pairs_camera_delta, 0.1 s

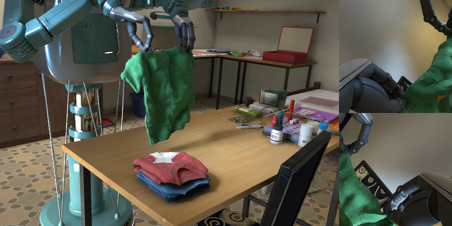R -80 -198 977, 22 96 16, 89 -13 -44, 0, tips 14 48 121, 26 52 124, 4 56 124. L 54 -216 1094, 7 100 1, -37 2 93, 0, tips 18 -43 122, 22 -57 125, 5 -55 123. Base. Camera 440, 4 -96 -28

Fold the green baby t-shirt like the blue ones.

R: position x=+12 y=-17 z=-7 rotation rx=-0.8 ry=+3.1 rz=+0.0 thumb thumb_x=+5 thumb_y=+20 thumb_z=-11 index index_x=-7 index_y=-13 index_z=-7 middle middle_x=+1 middle_y=-7 middle_z=-3 | L: position x=+12 y=-17 z=-6 rotation rx=-0.3 ry=+0.2 rz=-0.1 thumb thumb_x=+1 thumb_y=-24 thumb_z=-12 index index_x=-2 index_y=+20 index_z=-9 middle middle_x=+0 middle_y=+5 middle_z=-3 | base forward=+0 left=+0 turn_left=+0.0
